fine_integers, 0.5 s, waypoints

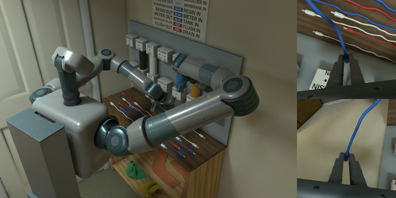R 511 -437 432, 37 -61 -70, 65 71 -27, 14. L 660 -109 175, 59 -14 -79, -12 96 -25, 15. Base. Camera -459 -746 1042, 69 50 -52, 58 -81 -2
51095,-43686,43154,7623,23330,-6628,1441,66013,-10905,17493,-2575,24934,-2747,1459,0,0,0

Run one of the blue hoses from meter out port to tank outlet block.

54926,-49621,47740,1963,24458,-5995,0,64258,-28626,21931,1622,24902,-5820,0,10,5,-5
